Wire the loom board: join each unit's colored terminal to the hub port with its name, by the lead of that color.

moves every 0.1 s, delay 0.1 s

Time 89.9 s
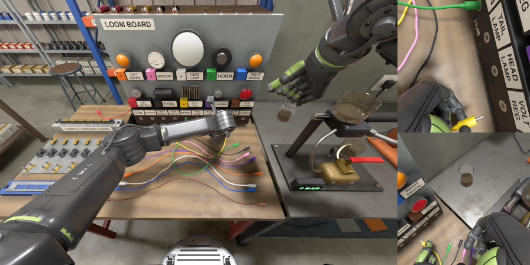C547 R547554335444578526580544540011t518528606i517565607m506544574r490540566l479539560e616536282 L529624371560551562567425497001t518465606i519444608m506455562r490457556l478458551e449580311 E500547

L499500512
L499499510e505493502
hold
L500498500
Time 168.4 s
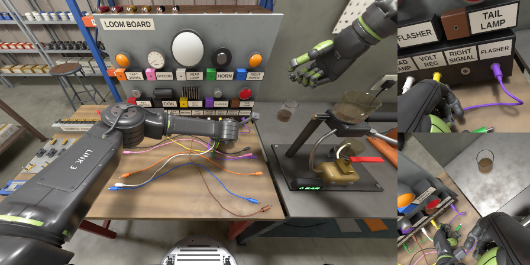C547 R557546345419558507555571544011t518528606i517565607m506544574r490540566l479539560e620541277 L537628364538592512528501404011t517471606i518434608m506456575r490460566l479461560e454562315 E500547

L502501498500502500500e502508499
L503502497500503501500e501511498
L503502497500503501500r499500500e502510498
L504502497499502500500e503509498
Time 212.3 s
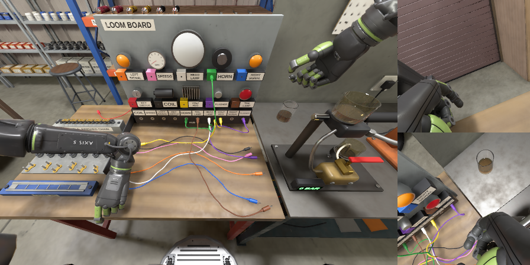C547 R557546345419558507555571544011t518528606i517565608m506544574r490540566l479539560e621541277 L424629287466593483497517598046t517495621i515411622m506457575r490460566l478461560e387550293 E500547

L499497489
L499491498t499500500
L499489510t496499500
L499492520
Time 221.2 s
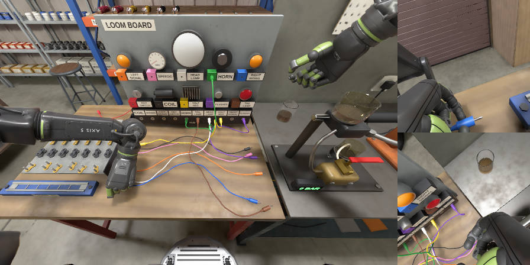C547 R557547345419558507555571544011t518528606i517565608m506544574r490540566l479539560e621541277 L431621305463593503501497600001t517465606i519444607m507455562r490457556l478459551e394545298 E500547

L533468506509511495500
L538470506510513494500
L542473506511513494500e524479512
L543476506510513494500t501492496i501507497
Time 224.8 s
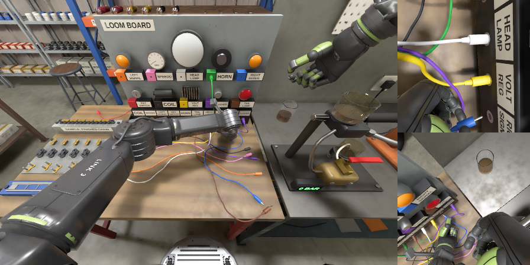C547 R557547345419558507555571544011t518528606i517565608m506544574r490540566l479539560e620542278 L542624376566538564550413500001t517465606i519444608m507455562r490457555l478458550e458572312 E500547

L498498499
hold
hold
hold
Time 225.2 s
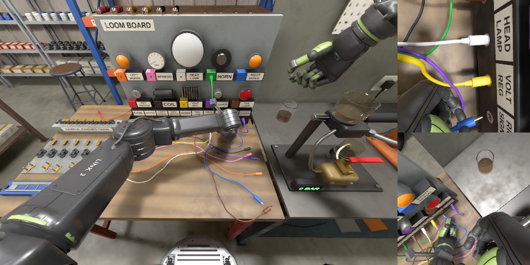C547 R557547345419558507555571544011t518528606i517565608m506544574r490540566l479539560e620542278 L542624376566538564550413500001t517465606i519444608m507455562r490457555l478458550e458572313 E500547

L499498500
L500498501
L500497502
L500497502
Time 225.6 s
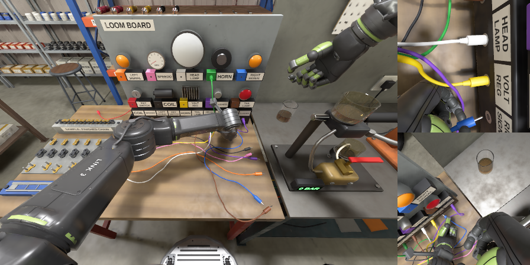C547 R557547345419558507555571544011t518528606i517565608m506544574r490540566l479539560e620542278 L542623377566538564550413500001t517465606i519444608m507455562r490457555l478458550e458572312 E500547

L500498502
L499498503
L499498503
L498498503
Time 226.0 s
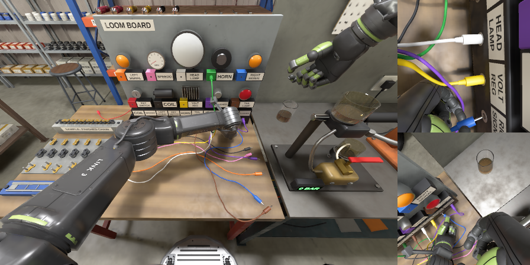C547 R557547345419558507555571544011t518528606i517565608m506544574r490540566l479539560e620542278 L543623379566538564550413500001t517465606i519444608m507455562r490457555l478458550e459572312 E500547

L497498503
L496497502
L494496501t501491496i502509495
L493496502t501489495i502511494
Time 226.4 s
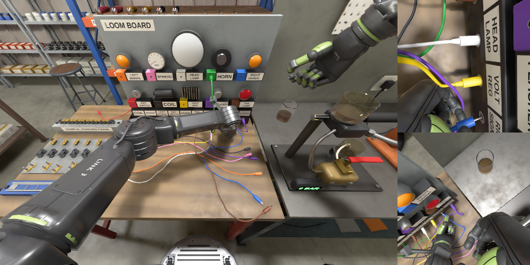C547 R557547345419558507555571544011t518528606i517565608m506544574r490540566l479539560e620542278 L542622379566538564550413500001t517465606i518444608m507455562r490457555l478458550e459572313 E500547

L494496502t502488494i503512493
L496496503t503487493i503514492
Lt503485492i503515491
L499499499500500500500i503516490
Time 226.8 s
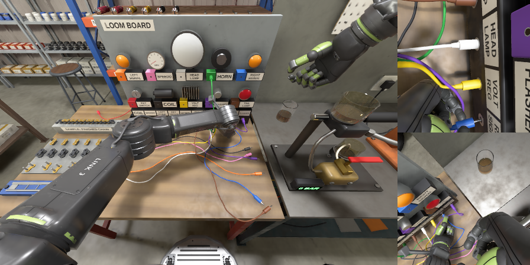C547 R557547345419558507555571544011t518528606i517565608m506544574r490540566l479539560e620542278 L541622380567538564550413500000t516465606i518443608m507455562r490457555l478458550e458571313 E500547

L498498499
Lt503485491
hold
hold
hold
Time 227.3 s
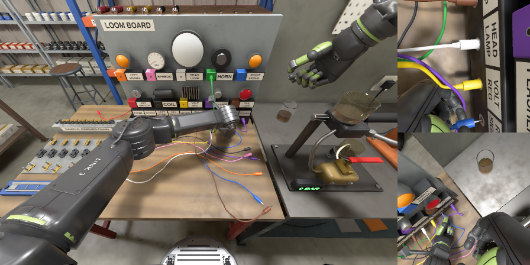C547 R557547345419558507555571544011t518528606i517565608m506544574r490540566l479539560e620542278 L541622379567539564550413500000t516465606i519443609m507455562r490457555l478458550e458571313 E500547

L497497500
L496496501501500500500
L496495502
L497495503
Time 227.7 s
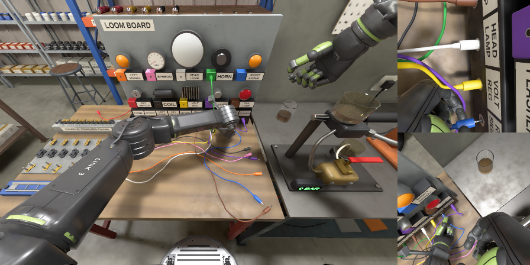C547 R557547345419558507555571544011t518528606i517565608m506544574r490540566l479539560e620542278 L541622379567538564550413500000t516465606i519443609m507455562r490457555l478458550e457571313 E500547

L496495504
hold
L497496504
hold
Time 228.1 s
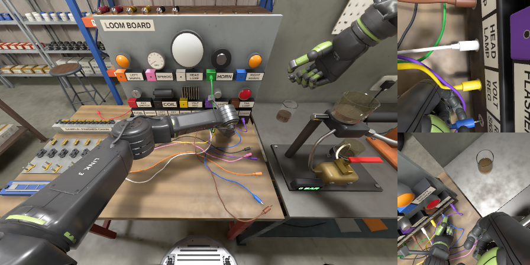C547 R557547345419558507555571544011t518528606i517565608m506544574r490540566l479539560e620542278 L541622380567539564550413500000t516464606i519443609m507455562r490457555l478458550e457571313 E500547

L499499499500500500500
L498498499
hold
L498497499501500500500
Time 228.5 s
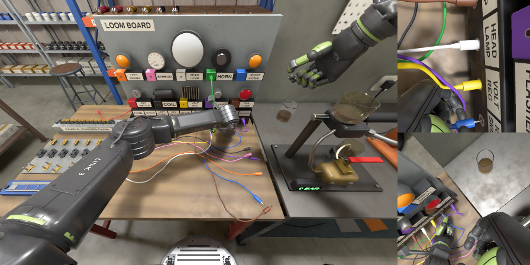C547 R557547345419558507555571544011t518528606i517565608m506544574r490540566l479539560e620542278 L541622379567539564550413500000t516464606i520443609m507455562r490457555l478458550e457571313 E500547

hold
hold
L497497497
L498498495
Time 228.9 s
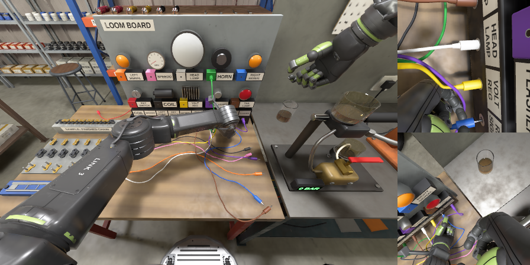C547 R557547345419558507555571544011t518528606i517565608m506544574r490540566l479539560e620542278 L541622379567538564550413500000t516465606i520444609m507455562r490457555l478458550e457571313 E500547

L499500494t503486493i502514491
L500501494t502491495i501510494
Lt502493496i501508495
hold
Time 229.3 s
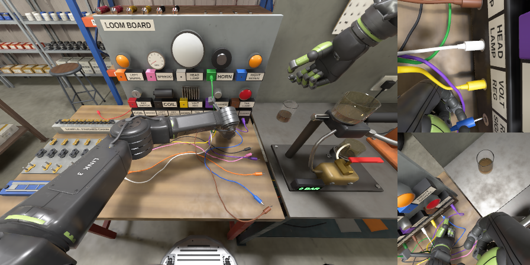C547 R557547345419558507555571544011t518528606i517565608m506544574r490540566l479539560e620542277 L541622377567538564550413500001t517465606i519444608m507455562r490457555l478458550e456572313 E500547

hold
hold
hold
L500499499
L502500499
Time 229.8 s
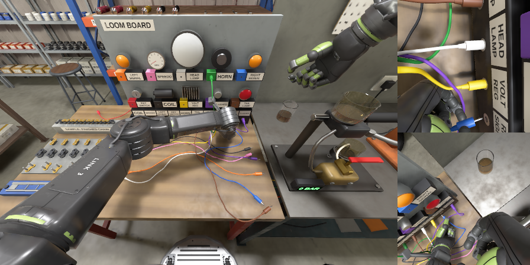C547 R557547345419558507555571544011t518528606i517565608m506544574r490540566l479539560e620542277 L541622377567538564550413500001t517465606i519444608m507455562r490457555l478458550e456572313 E500547

L503501499
L503501500
L501500501
hold
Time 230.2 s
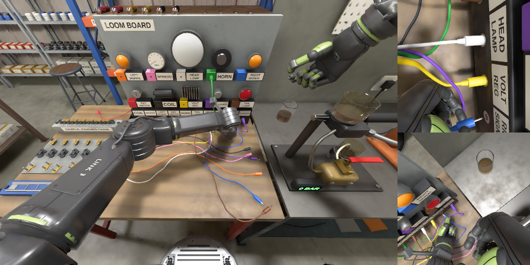C547 R557547345419558507555571544011t518528606i517565608m506544574r490540566l479539560e620542278 L542623378567538564550413500001t517465606i519444608m507455562r490457555l478458550e458572312 E500547

L498498501
L498498502
L499498503
L499498503
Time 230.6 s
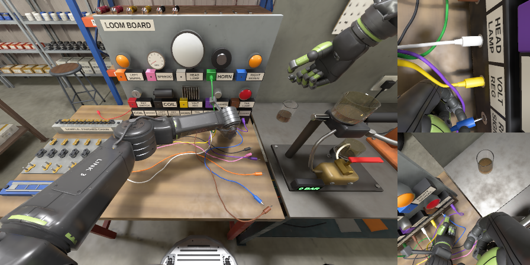C547 R557547345419558507555571544011t518528606i517565608m506544574r490540566l479539560e620542278 L542623379567538564550413500001t517465606i519444608m507455562r490457555l478458550e459572312 E500547

L497497502
L495496501
L495496501t501491496i501509495
L495495501t502490495i502510494
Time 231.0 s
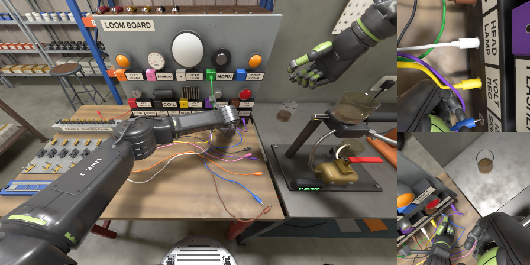C547 R557547345419558507555571544011t518528606i517565608m506544574r490540566l479539560e620542278 L541622380567538564550413500001t517465606i518444608m507455562r490457555l478458550e458571313 E500547

L496496501t502488494i502512493
L497497502t502487493i503513492
Lt502485492i500515490
Lt503484491i499516489
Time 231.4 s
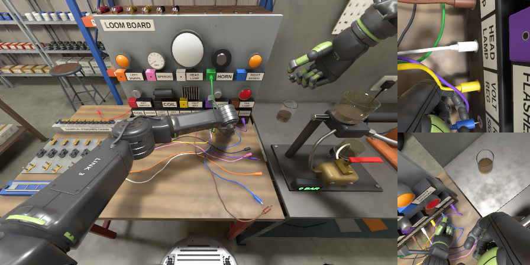C547 R557547345419558507555571544011t518528606i517565608m506544574r490540566l479539560e620542278 L540622380566538564550413500001t516465606i520443609m507455562r490457555l478458550e458571313 E500547

hold
hold
hold
Lt504483490i503517488
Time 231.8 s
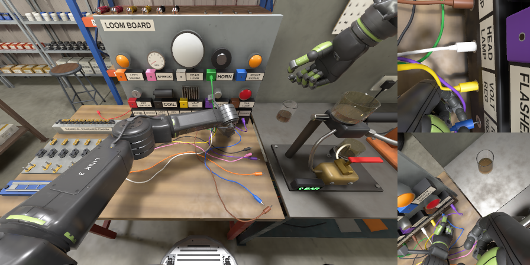C547 R557547345419558507555571544011t518528606i517565608m506544574r490540566l479539560e620542278 L540622380566538564550413500001t516465606i519443609m507455562r490457555l478458550e458571313 E500547

L499498502t504481489i503519487
L499498504
L498497508i504519486
L499497510
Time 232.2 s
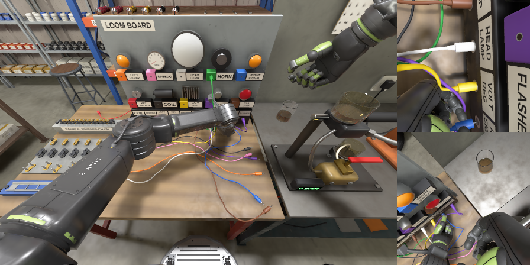C547 R557547345419558508555571544011t518528606i517565608m506544574r490540566l479539560e620542278 L540622382566539564550413500001t516465606i519443609m507455562r490457555l478458550e459571313 E500547

L499498510
L498498511
L498498512
hold
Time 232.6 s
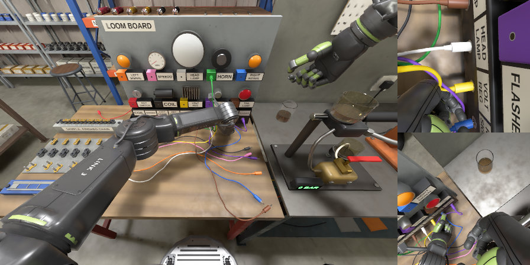C547 R557546345419558508555571544011t518528606i517565608m506544574r490540566l479539560e620542279 L541622384566539564550414501001t515465606i518443609m507455562r490457555l478458550e460571314 E500547

L499498510
L499498510
L499498511
hold
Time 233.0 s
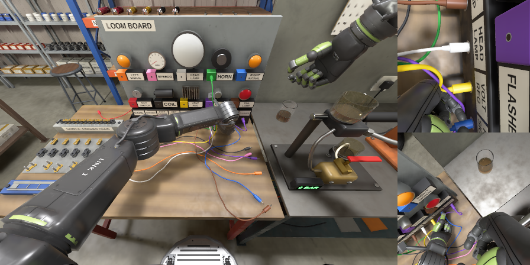C547 R557546345419558508555571544011t518528606i517565608m506544574r490540566l479539560e620542279 L541622384565539565551414501001t515465606i518443609m507455562r490457555l478458550e461571314 E500547

L499498510
hold
hold
L499498509
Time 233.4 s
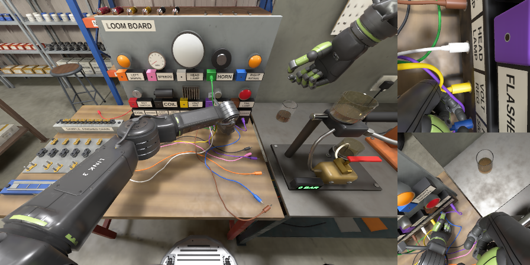C547 R557546345419558508555571544011t518528606i517565608m506544574r490540566l479539560e620542279 L541622385565539565551414501001t515465606i518443609m507455562r490457555l478458550e461571314 E500547

L499498505t505484491i504517488m500500501r500500501l500501501
L498498500t504493497i502507494m500501505r500503503l501503503
Lt503503501i500496498m500500508r500502505l502504505
Lt501507502i499492499m500501510r500502508l501502508
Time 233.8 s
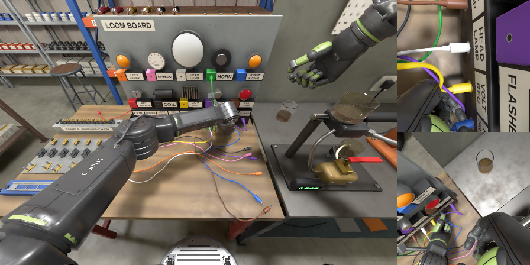C547 R557547345419558507555571544011t518528606i517565608m506544574r490540566l479539560e620542278 L540622383565539565550414501001t517465606i519442608m507456567r490459559l478461553e460571313 E500547

L498498501501502499500t501508502i499491499r500500507
Lt500505500i499493500m500500502r500500506l500499503
Lt500501499i499496500m500500501r500500504l500500501
Lt500499499r500500504
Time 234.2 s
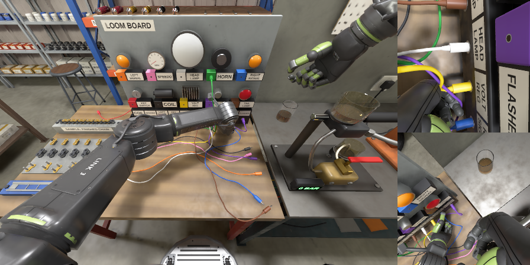C547 R557547345419558507555571544011t518528606i517565608m506544574r490540566l479539560e620542278 L540621383566538565550413500012t518472607i517433607m507456573r490460566l478461559e459571313 E500547

hold
L498500500
L496498494i500501500r500499501
L494495486
L492489477i500502500r500500499
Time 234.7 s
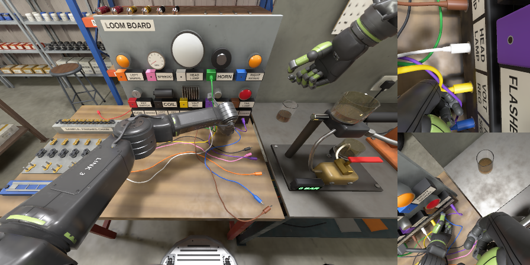C547 R557547345419558507555571544011t518528606i517565608m506544574r490540566l479539560e620542278 L539621381566538564550413500012t518471606i517433608m507456574r490460569l478461559e456571313 E500547

L489482469501502500500r500500498
L486473466503508502500
L484466467505514504500i500501500r500500498
L480461470506517505500
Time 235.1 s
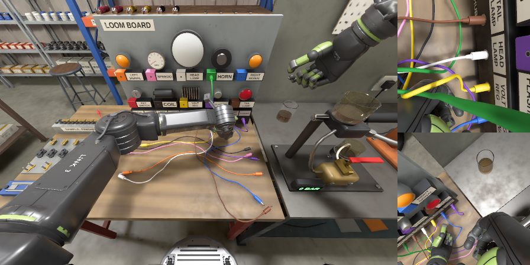C547 R557547345419558507555571544011t518528606i517565608m506544574r490540566l479539560e620542277 L535612369571537560551414493011t518471606i517434608m507456574r490459567l478461559e442565315 E500547

L477459472506517505500
L472457475505516504500
L469458477505514503500
L465461480505513503500
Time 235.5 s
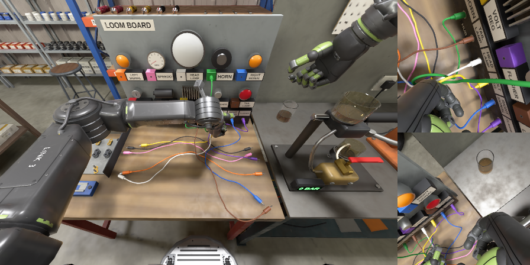C547 R557547345419558507555571544011t518528606i517565608m506544574r490540566l479539560e621542277 L525595357581538545553419474010t518471606i517435608m507456574r490460566l478461559e425555314 E500547

L461463482504512503500
L458466484503510503500
L455467486503509503500e455480477
L454471487503509503500
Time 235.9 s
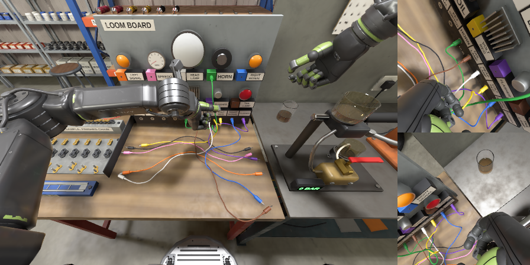C547 R557547345419558507555571544011t518528606i517565608m506544574r490540566l479539560e621542277 L506579349586540533551424460010t518471606i517435608m507456574r490460566l478461559e406547306 E500547

L452472488503508502500
L451474490503507502500
L451475491502507501500
L449477491502507501500
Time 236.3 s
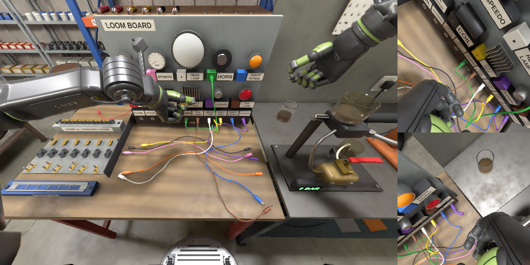C547 R557547345419558507555571544011t518528606i517565608m506544574r490540566l479539560e621542277 L488569345587541526549427453010t518471606i517435608m507456574r490460566l478461559e387544292 E500547

L449478492502506502500
L451479493502505502500
L455482494502504501500
L460485495501503501500
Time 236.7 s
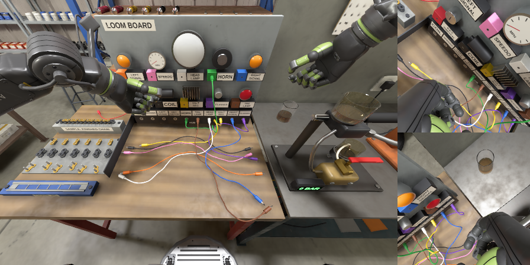C547 R557547345419558507555571544011t518528606i517565608m506544574r490540566l479539560e621542278 L467560342589542520546429447010t518471606i517435608m507456574r490460566l478461559e375545276 E500547

L467488496
L476490497
L483493497
L491496498
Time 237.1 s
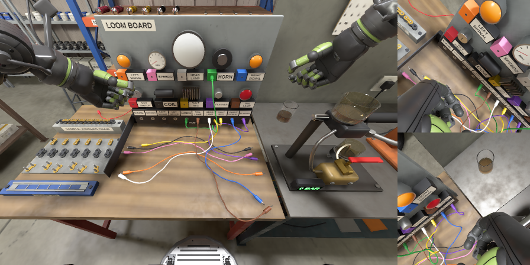C547 R557547345419558507555571544011t518528606i517565608m506544574r490540566l479539560e621542278 L454556341589542519545429446010t518471606i517435608m507456574r490460566l478461559e372546268 E500547

hold
L500499499
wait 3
L501499499
hold
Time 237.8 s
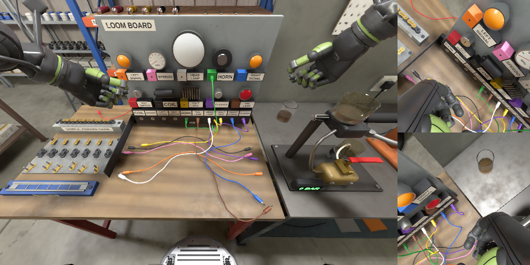C547 R557547345419558507555571544011t518528606i517565608m506544574r490540566l479539560e621542278 L453555340589542519545429446010t518471606i517435608m507456574r490460566l478461559e371546268 E500547

L501499499
hold
hold
hold
B500504500
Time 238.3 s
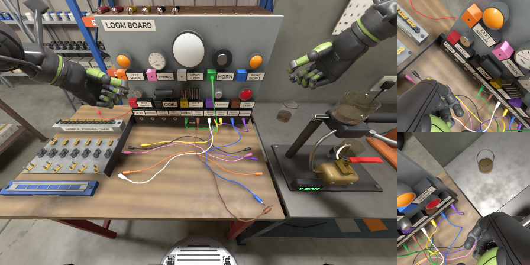C547 R557547345419558507555571544011t518528606i517565608m506544574r490540566l479539560e621542278 L453555341589542519545429446010t518471606i517435608m507456574r490460566l478461559e371546268 E500547

B500515500
B500530500
B500540500
B500541501
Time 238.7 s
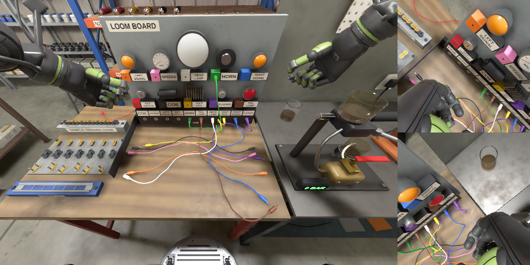C547 R556547345419558507554571544011t518528606i517565608m506544574r490540566l479539560e619542278 L452555340588543519546429446010t518471606i517435608m507456574r490460566l478461559e369546267 E500547

B500533501
B500518500
hold
hold
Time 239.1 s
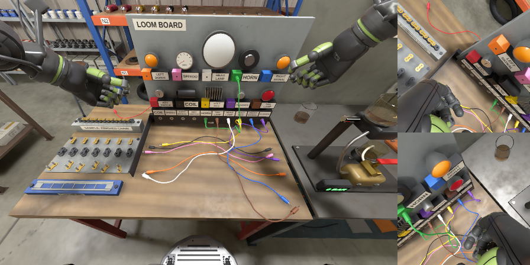C547 R559546345419559507555571544011t518528606i517565608m506544574r490540566l479539560e625542277 L455555341589542519545429446010t518471606i517435608m507456574r490460566l478461559e375546269 E500547

hold
hold
hold
hold
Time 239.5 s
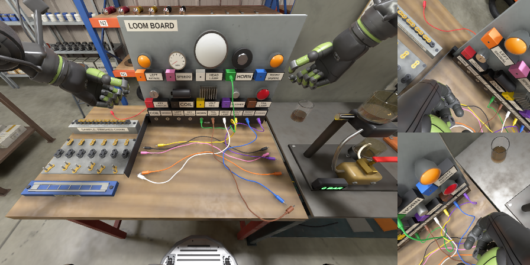C547 R557547345419558507555571544011t518528606i517565608m506544574r490540566l479539560e620542278 L453555340589543519546429446010t518471606i517435608m507456574r490460566l478461559e371546268 E500547

hold
hold
hold
R502500498t500499500i500502500
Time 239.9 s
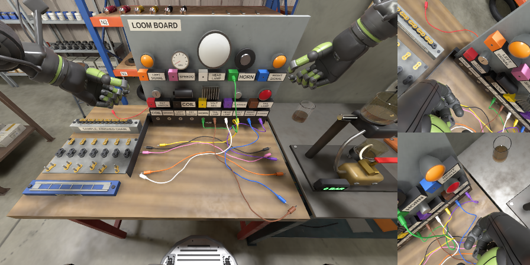C547 R557547345419558507555571544011t518528606i517565608m506544574r490540566l479539560e621542278 L453555341589542519545429446010t518471606i517435608m507456574r490460566l478461559e371546268 E500547

R501504493t498488502i498513500
R501510487t497484509i497522514
R503516480500502499500t496481514i498516514
R504521475499504498500t498488511
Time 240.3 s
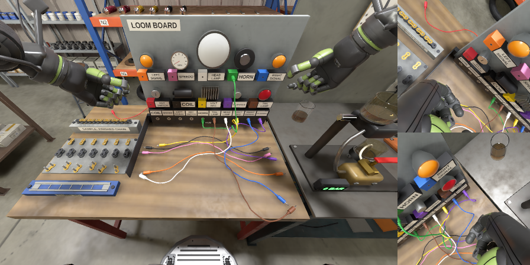C547 R558551340419558508556571543037t515512616i515585620m506544574r490540566l479539560e624544273 L453555340589542519545429446010t518471606i517435608m507456574r490460566l478461559e371546268 E500547

R506526471498509496500t499495505i500503502
R506528472497514495500t500499501 L500499499
R505529477496516494500t500499500
R505529485495516493500t501499500
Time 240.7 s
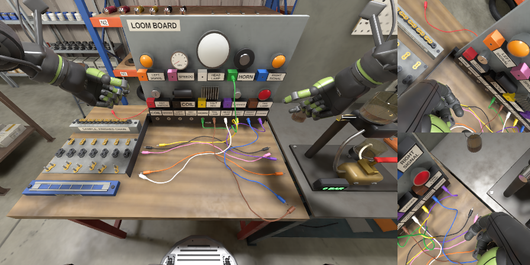C547 R561564330426564520567568529044t514507621i515588622m506544574r490540566l479539560e628547264 L453555341589542519545429446010t518471606i517435608m507456574r490460566l478461559e371546268 E500547

R505529494495516493500t501499500
R504527500496517494500
R504526502496517494500
R504524501496516493500
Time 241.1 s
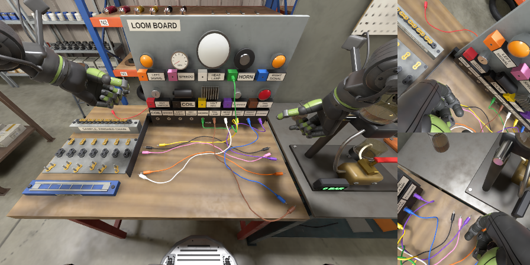C547 R564576330440573533578562506045t515506621i515588622m506544574r490540566l479539560e628549266 L453555341589542519545429446010t518471606i517435608m507456574r490460566l478461559e371546268 E500547

R503524499496516493500
R503523497496517493500e493500515
R503523495496517493500
R502521493496517493500
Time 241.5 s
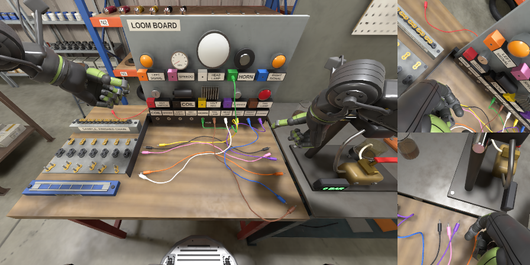C547 R566587329457581541583553483045t515506621i515588622m506544574r490540566l479539560e625550272 L453555341589542519545429446010t518471606i517435608m507456574r490460566l478461559e371546268 E500547

R502521490495517494500
R502520488496517494500
R502520487496517494500e492500513
R501519486496517493500e492495514
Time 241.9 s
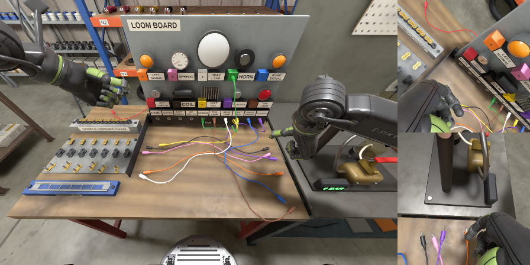C547 R568598324479587544579542456045t515506621i515588622m506544574r490540566l479539560e622551278 L453555341589542519545429446010t518471606i517435608m507456574r490460566l478461559e371546268 E500547

R501518486496517493500e490492515
R501518486496517494500e490492514
R501517485495517494500e488492515
R501517483495517494500e489494514
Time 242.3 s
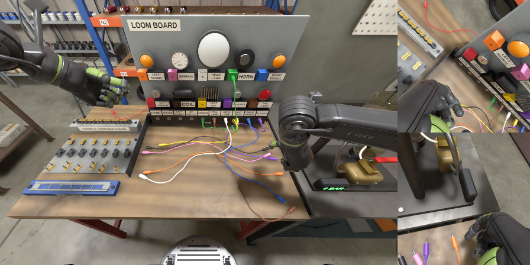C547 R569605319497591542571532437045t515506621i515588622m506544574r490540566l479539560e617548285 L453555341589542519545429446010t518471606i517435608m507456574r490460566l478461559e371546268 E500547

R500517482496517494500e488492514
R500517480496516494500e488490513
R501516478496515494500e487490512
R501517475496513495500e491496509
